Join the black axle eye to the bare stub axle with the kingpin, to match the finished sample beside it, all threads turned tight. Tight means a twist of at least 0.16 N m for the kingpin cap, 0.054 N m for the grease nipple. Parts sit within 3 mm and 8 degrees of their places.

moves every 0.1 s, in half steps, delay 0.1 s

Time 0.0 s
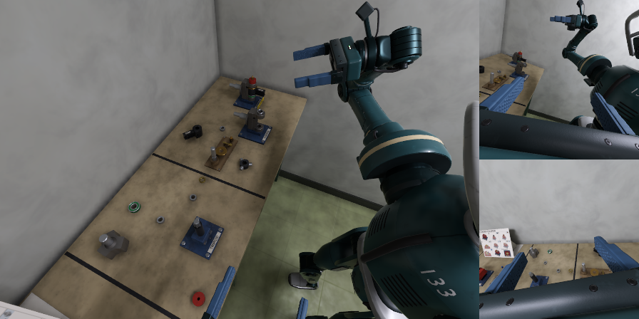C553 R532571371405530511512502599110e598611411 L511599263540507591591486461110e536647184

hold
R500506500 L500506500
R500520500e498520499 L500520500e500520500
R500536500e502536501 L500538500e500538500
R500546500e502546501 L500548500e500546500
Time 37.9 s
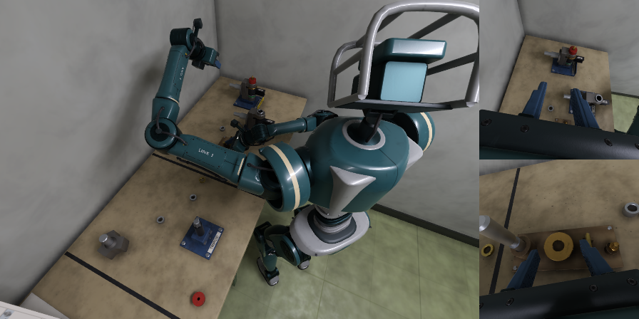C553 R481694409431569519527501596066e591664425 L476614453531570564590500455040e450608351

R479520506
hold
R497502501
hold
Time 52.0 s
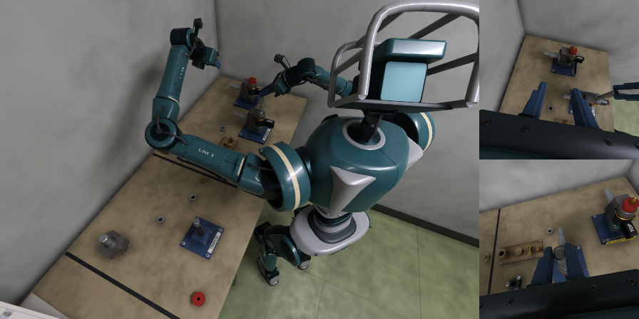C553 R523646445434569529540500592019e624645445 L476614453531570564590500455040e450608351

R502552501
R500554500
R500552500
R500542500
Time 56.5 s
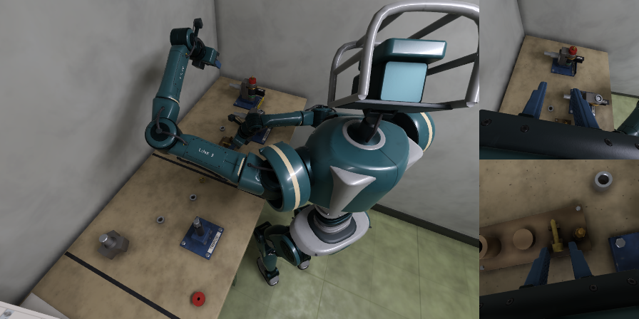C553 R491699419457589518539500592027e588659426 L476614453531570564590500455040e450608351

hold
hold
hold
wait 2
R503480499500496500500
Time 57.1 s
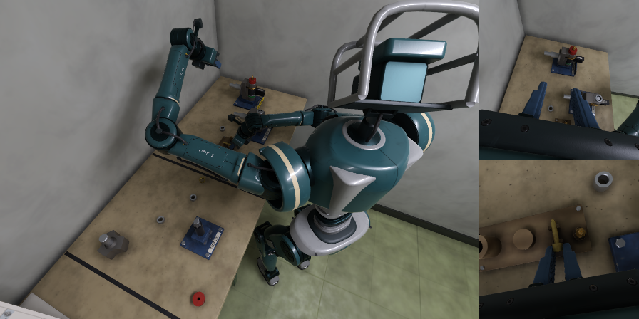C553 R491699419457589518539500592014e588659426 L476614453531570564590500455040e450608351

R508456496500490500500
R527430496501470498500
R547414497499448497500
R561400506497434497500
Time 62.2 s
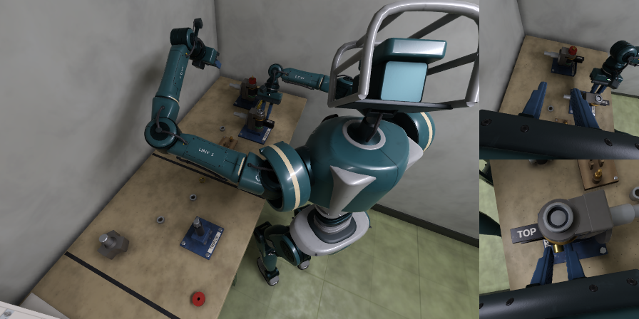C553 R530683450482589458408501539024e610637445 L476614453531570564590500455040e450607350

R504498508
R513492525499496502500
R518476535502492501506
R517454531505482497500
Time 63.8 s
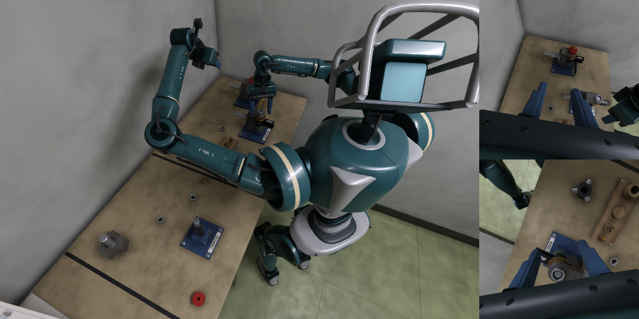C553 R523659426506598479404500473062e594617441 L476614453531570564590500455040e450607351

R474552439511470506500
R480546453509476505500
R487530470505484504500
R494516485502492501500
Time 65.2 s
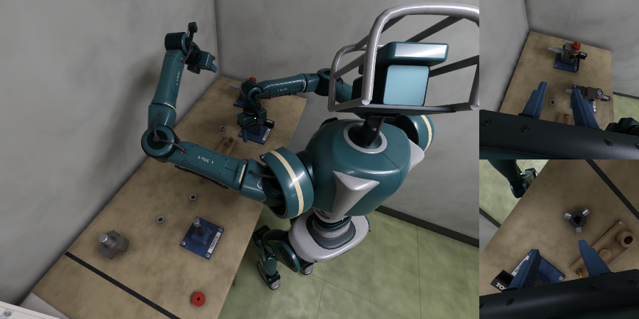C553 R512671400507599490417500444062e578621429 L468614439527571566593500462040e450607330

B458515569
B457515572
B459515569
B462513564
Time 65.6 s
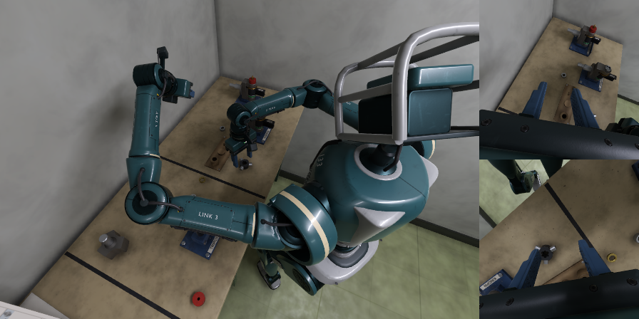C553 R502671366509599492430500428062e561621408 L452614396513570570598500482040e456607285

B469511553
B477508539
B487505523
B495503511
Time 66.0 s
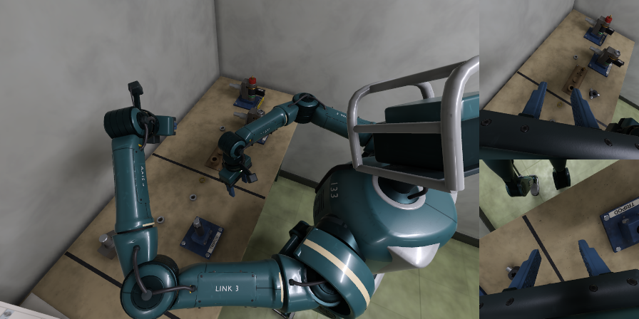C553 R500671342510599493441500419062e553621394 L446614364503570571600500496040e464607259

B499506512
B497512524
B494520540
B491526553
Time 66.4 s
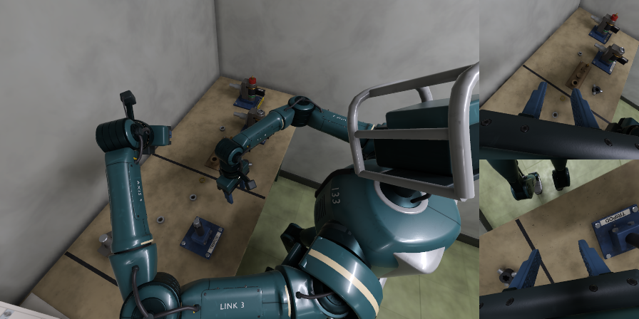C553 R497671335510599493445500416062e545621387 L442614354499571571600500501040e465607247

B489530563
B488533568
B488533569
B489532567
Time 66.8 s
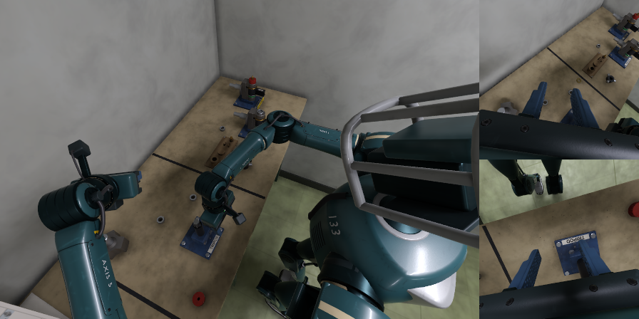C553 R488671308511599495460500409062e529621370 L430614318488571570599500517040e470607220

B490529561
B491525552
B493519539
B496511524
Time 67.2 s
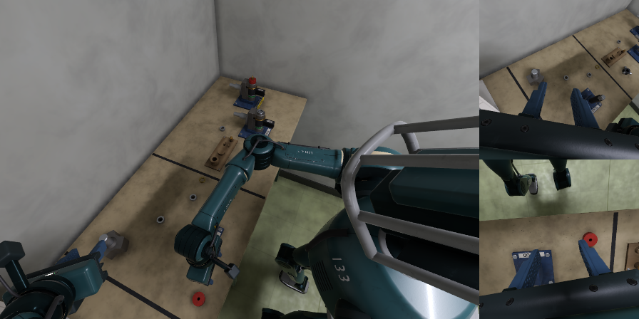C553 R483671277512599498477500403062e512621346 L425614277475570567594500534040e482607188

B499504510
hold
hold
hold
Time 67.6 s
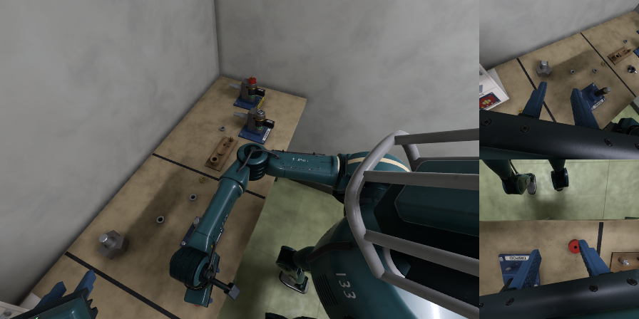C553 R483671270512599498481500402062e509621340 L425614267472570565592500539040e485607180

hold
R492512493501494503500 L500500500
R481524487501486504500
R472538478501478509500
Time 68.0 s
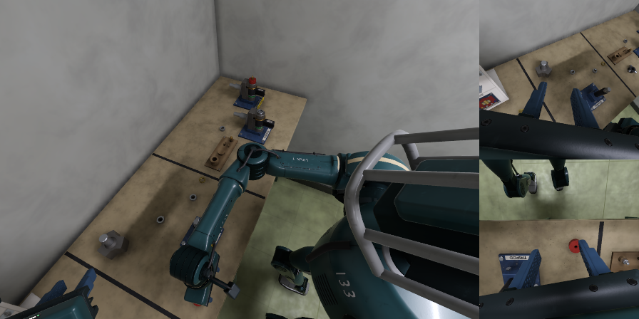C553 R482673270511599499484500401062e509622338 L425614267472570565592500539040e485607180

R467546472501474511500
R464550469501472511500
R464550469501472511500
R470540475501476511500
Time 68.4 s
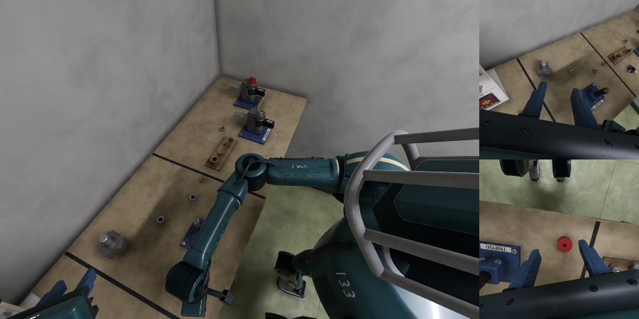C553 R475682263504600500503500400062e508626329 L425614267472570565592500539040e485607180

R480528483499484508500
R490514492
R497504497499498502500
hold
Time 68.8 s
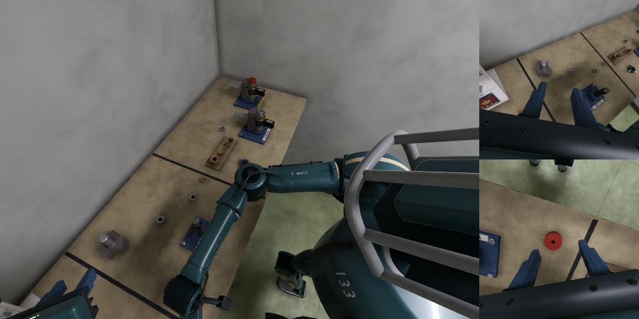C553 R471687260500600500513500401062e508628326 L425614267472570565592500539040e485607180

hold
hold
hold
R495524509
R492550518499500502497
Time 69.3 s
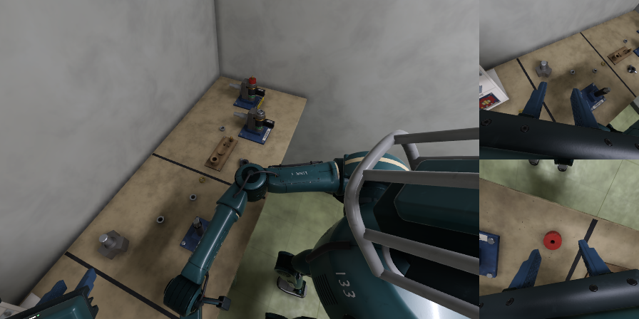C553 R471688260500600500513500401062e508628327 L425614267472570565592500539040e485607180

R494564519
R496558513
R498544506
R497530501
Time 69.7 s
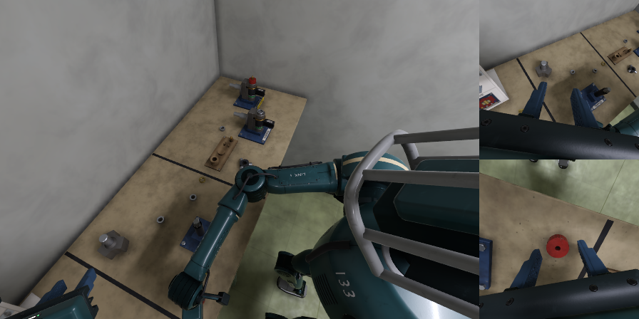C553 R470700263499600500513500401059e509634328 L425614267472570565592500539040e485607180

R500514500
R500504500
hold
R500500500500500500460
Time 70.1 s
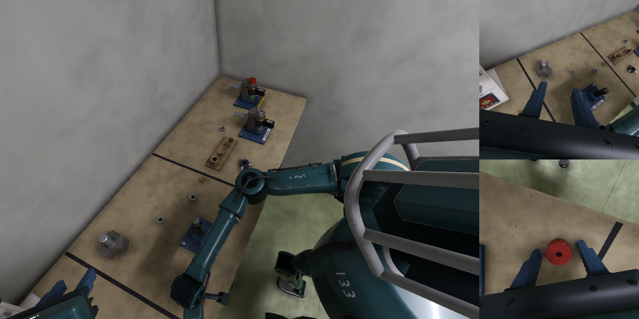C553 R470702263499600500513500401059e509635328 L425614267472570565592500539040e485607180

R500500500500500500460
R500500500500500500460
R500500500500500500460
R500500500500500500462
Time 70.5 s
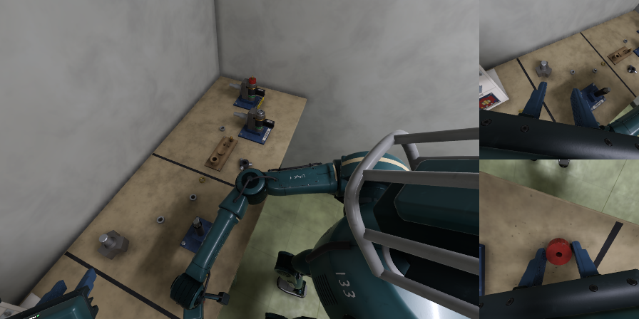C553 R470702263499600500513500401037e509635328 L425614267472570565592500539040e485607180

hold
hold
hold
R504474501500502500500
R508446507500506500500
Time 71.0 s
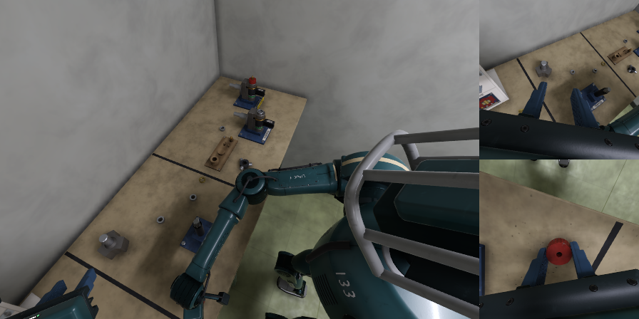C553 R470702263499600500513500401037e509635328 L425614267472570565592500539040e485607180

R521430530500510500500
R538434555498516499500
R548446577499518497500
R550456591501518498500
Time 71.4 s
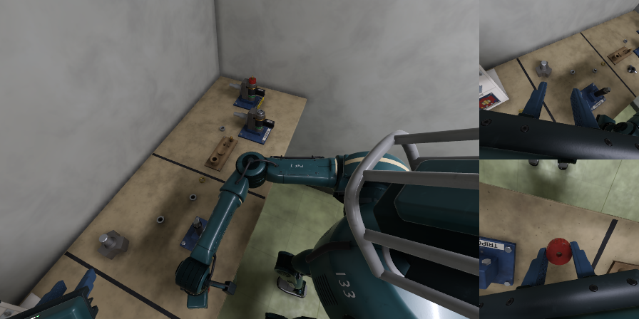C553 R475689271498600499504499400037e509629338 L425614267472570565592500539040e485607180

R548466596501518498500
R545472599501518498500
R543478603501518498500
R541480605501520498500
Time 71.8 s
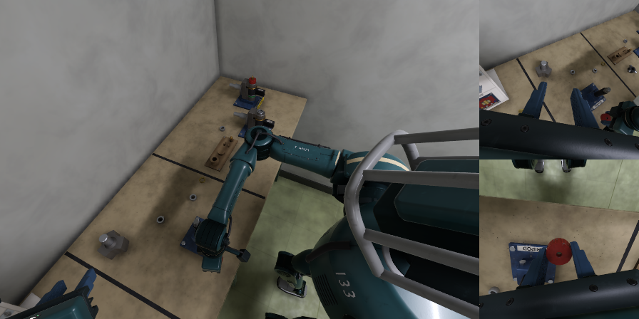C553 R486681295499600500489499401037e517624365 L425614267472570565592500539040e485607180

R539482604501520498500
R536484605501518498500
R536484607500518500500
R534484606500518500500
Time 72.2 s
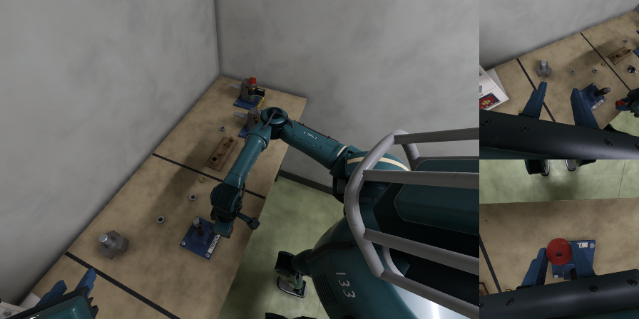C553 R492678314499600500477499403037e527622379 L425614267472570565592500539040e485607180

R532486606501518498500
R529488607501518498500
R529488607501518498500
R529486607500518500500
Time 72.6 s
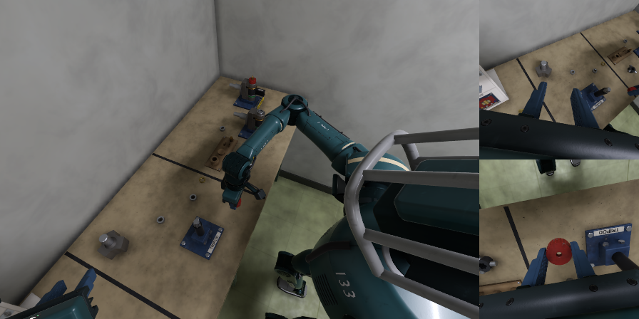C553 R499675340499600499463499407037e550621397 L425614267472570565592500539040e485607180

R527486608502518501500
R525488608503518499500
R524488610501518498500
R524486610500518500500
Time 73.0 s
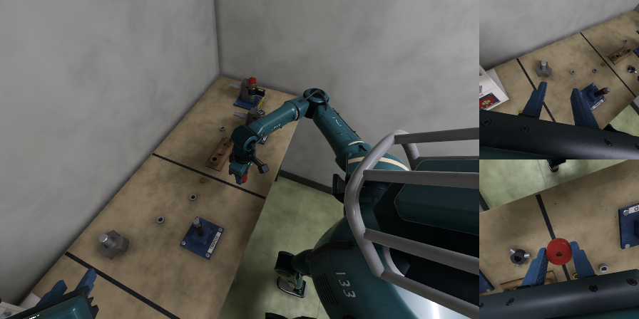C553 R503672360500600500452500412037e564621402 L425614267472570565592500539040e485607180

R522486609500518500500
R520488608502518501500
R519488608503518499500e548492501
R518486609501518498500
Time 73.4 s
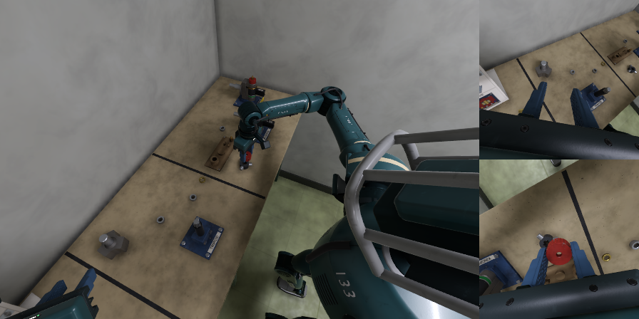C553 R508670383499600500441499419037e579621405 L425614267472570565592500539040e485607180

R515484611500518500500
R516486609502520501500
R514486608502518501500
R512484609500518500500
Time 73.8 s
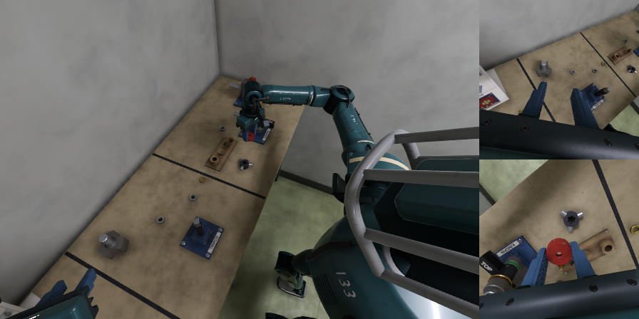C553 R511666409500600500430499429037e587620405 L425614267472570565592500539040e485607180

R507484610500518500500
R505484605503518499500
R502484587503514499500
R498486563502510501500
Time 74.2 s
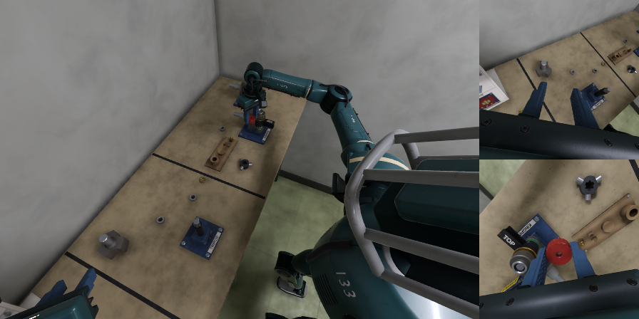C553 R512663430500600499421500438037e582619405 L425614267472570565592500539040e485607180

R497492533502506501500
hold
hold
hold
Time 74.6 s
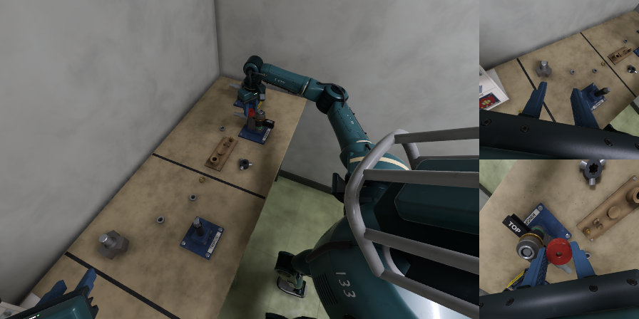C553 R511662435500600500420500440037e580619405 L425614267472570565592500539040e485607180

R514504513
R530506525
R540510532501498498500
R542510533
